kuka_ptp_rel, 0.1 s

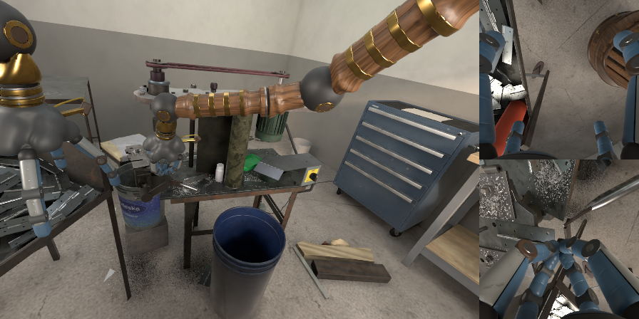R joints 12 45 -86 69 27 -69 -70, 723 64 180, 34 0 -94, -67 70 -24, 4, tips 0 -11 180, 13 0 180, 0 12 180, -13 0 180. L joints 83 51 -108 121 48 -97 132, 493 323 321, 0 0 -100, 0 -100 0, 195, tips 0 110 179, 110 0 179, 0 -110 179, -110 0 179. Torso joints 519. Camera 18 190 643, 73 -47 -49, -47 -87 14

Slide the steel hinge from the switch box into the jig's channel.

R: PTP_REL {A1 -0.23, A2 0.10, A3 0.14, A4 -0.36, A5 0.13, A6 0.16, A7 -0.11}
R: GRIP(0.0)
